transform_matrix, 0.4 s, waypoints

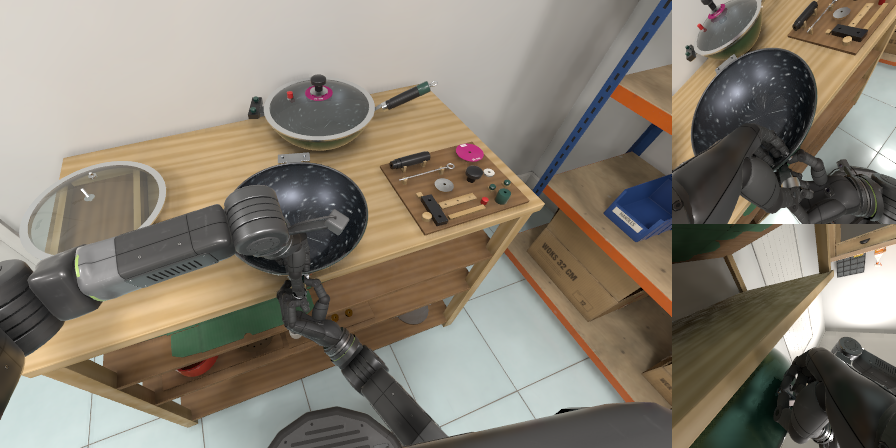R 388 4 59, 79 -1 61, 3 100 -1, 0, tips 17 36 106, 19 54 108, 6 44 76, -10 41 68, -21 40 61. L 367 -1 84, -35 -6 -93, -93 16 34, 48, tips 15 -17 124, 21 -78 125, 4 -83 125, -12 -75 121, -28 -90 109. Base. Head -10 52. Camera 64 -12 630, 60 -11 -79, -17 -98 0
right matrix: 0.607 0.029 0.794 0.388 -0.029 0.999 -0.015 0.004 -0.794 -0.014 0.608 0.059; gripper: 0.000; thumb: 0.017 0.036 0.106; index: 0.019 0.054 0.108; middle: 0.006 0.044 0.076; ring: -0.010 0.041 0.068; little: -0.021 0.040 0.061
left matrix: -0.132 -0.927 -0.351 0.367 -0.985 0.163 -0.059 -0.001 0.112 0.338 -0.934 0.084; gripper: 0.048; thumb: 0.015 -0.017 0.124; index: 0.021 -0.078 0.125; middle: 0.004 -0.083 0.125; ring: -0.012 -0.075 0.121; little: -0.028 -0.090 0.109
base: 0.000 0.000 0.000
head: -0.174 0.909

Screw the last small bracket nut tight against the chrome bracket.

right matrix: 0.607 0.029 0.794 0.388 -0.029 0.999 -0.015 0.005 -0.794 -0.014 0.607 0.059; gripper: 0.004; thumb: 0.019 0.033 0.105; index: 0.018 0.059 0.108; ring: -0.010 0.041 0.067; little: -0.021 0.040 0.060
left matrix: -0.132 -0.924 -0.359 0.366 -0.985 0.163 -0.057 -0.002 0.111 0.346 -0.931 0.083; gripper: 0.034; thumb: 0.014 -0.025 0.124; index: 0.021 -0.074 0.125; middle: 0.004 -0.079 0.124; ring: -0.013 -0.074 0.122
base: 0.000 -0.001 0.000
head: -0.177 0.907
